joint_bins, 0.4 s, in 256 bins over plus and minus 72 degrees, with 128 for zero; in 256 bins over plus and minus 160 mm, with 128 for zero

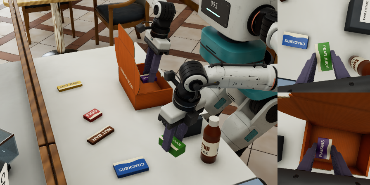R joints 103 4 -97 95 -89 83 -90, 431 53 102, 21 0 -98, 2 -100 0, 40. L joints 89 68 -84 81 99 -89 -58, 499 424 91, 7 -20 -98, -95 -33 0, 39. Torso joints 215. Base. Camera 849 1114 770, -28 -79 -55, -94 33 0

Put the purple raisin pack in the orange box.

128 125 128 124 129 129 130 72 128 128 128 128 128 128 128 72 128 128 128 128
